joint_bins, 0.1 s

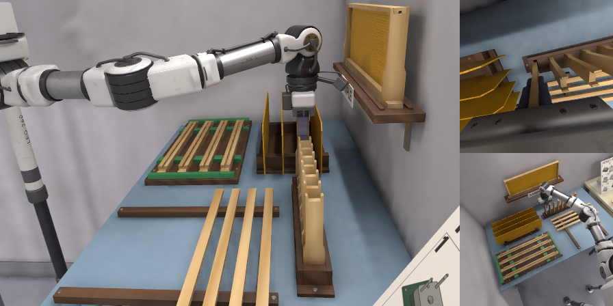R joints 21 89 -80 52 83 -98 30, 914 50 143, 0 0 -100, 0 -100 0, 9. Torso joints 640. Base. Camera 872 -815 458, -14 92 -36, 99 12 -7

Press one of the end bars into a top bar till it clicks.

138 129 127 151 133 127 141 1 131 128 128 128
